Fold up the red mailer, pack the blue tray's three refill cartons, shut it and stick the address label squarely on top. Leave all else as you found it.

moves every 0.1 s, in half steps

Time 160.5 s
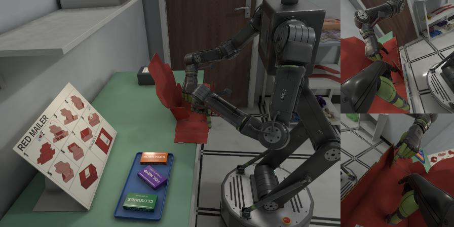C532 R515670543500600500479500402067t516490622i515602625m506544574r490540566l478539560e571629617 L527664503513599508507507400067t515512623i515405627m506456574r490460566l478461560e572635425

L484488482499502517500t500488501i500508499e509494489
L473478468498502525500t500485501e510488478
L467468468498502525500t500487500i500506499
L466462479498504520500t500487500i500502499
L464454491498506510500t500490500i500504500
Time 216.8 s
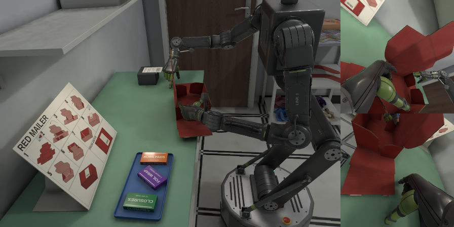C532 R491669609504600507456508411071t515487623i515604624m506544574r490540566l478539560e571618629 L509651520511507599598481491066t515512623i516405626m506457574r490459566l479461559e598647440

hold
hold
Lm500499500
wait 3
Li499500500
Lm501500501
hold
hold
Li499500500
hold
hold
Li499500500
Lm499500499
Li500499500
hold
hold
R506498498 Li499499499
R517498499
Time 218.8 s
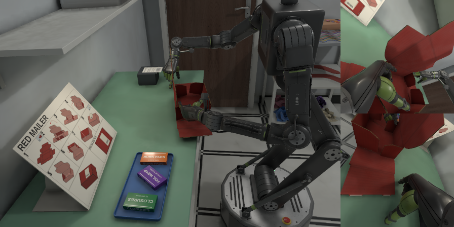C532 R491669609504600507456508411071t515487623i515604624m506544574r490540566l478539560e571618629 L509651520511507599598481491068t515512623i516403626m506456574r490459566l479461559e598647440

R528500499
R533500501 Lm501500501
R531502500
R531502500 Li499500500
R533500498i500502499 Li499501500
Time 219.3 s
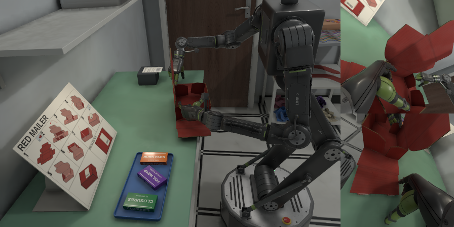C532 R499669609503600507456508411071t515487623i515605624m506544574r490540566l478539560e579619633 L509651520511507599598481490068t515512623i516403625m507457575r490459566l479461559e598647440

R533502498
R533502498 Li499501500
R533502501502500499500 Li499501501
R531500500i502503499 Li499502501m499500500
R526502499
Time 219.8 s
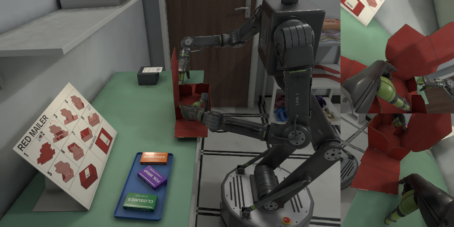C532 R506670609503600507455508411071t515487623i514604624m506544574r490540566l478539560e586619637 L509651520511507599598481490067t515512623i516403626m507457575r490459566l479461559e598647440

R520502499i502503499
Li499500499
Li499499499
Ri502503499 Li499498499
hold
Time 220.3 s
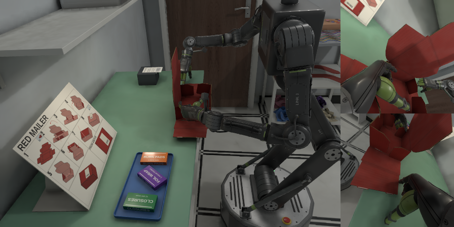C532 R509670609503600507455508411072t515487623i515605624m506544574r490540566l478539560e589619637 L509651520511507599598481490066t515512623i516405626m506457575r490459566l479461559e598647440

Li499498500
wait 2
Ri501502499 Lm501500500
hold
Li499499499
hold
Li499498499
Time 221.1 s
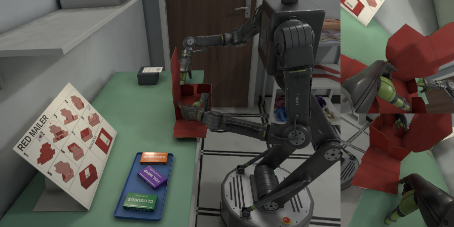C532 R509670609503600507455508411072t515487623i515605624m506544574r490540566l478539560e589619637 L509651520511507599598481490067t515512623i516404626m507457574r490459566l479461559e598647440

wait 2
Li498499500m499499500
hold
Li499501500
Ri501503498 Li499501500
hold
Ri501504498
hold
Ri501505497
Lm500501500
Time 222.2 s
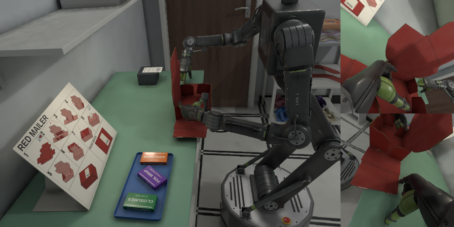C532 R509670609503600507455508411072t515487623i515606624m506544574r490540566l478539560e589619637 L509651520511507599598481490067t515512623i516404626m506456574r490459566l479461559e598647440

hold
Ri501505497
hold
Li498500500
R502500499
Ri500505497 Lm501499500
